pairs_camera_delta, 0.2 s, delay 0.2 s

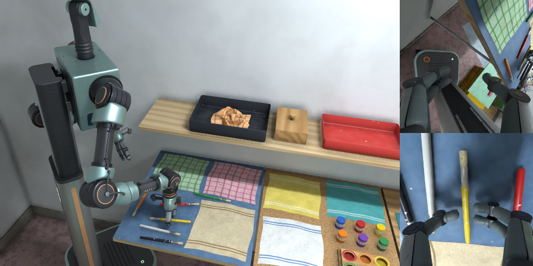R -126 372 1542, -2 82 57, 10 -56 82, 23, tips 0 -21 130, 12 19 130, -12 19 130. L -377 124 1825, 37 92 14, 43 -4 -90, 59, tips 0 39 146, 12 -38 146, -12 -38 146. Base. Camera 1975, 2 -82 -56

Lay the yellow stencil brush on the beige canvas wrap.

R: position x=+0 y=+12 z=+10 grip=-1 thumb thumb_x=+0 thumb_y=+0 thumb_z=-1 index index_x=+0 index_y=+0 index_z=+0 middle middle_x=+0 middle_y=+0 middle_z=+0 | L: position x=+0 y=+0 z=+0 grip=+1 thumb thumb_x=+0 thumb_y=+0 thumb_z=+0 index index_x=+0 index_y=+0 index_z=+0 middle middle_x=+0 middle_y=+0 middle_z=+0 | base forward=+0 left=+0 turn_left=+0.0
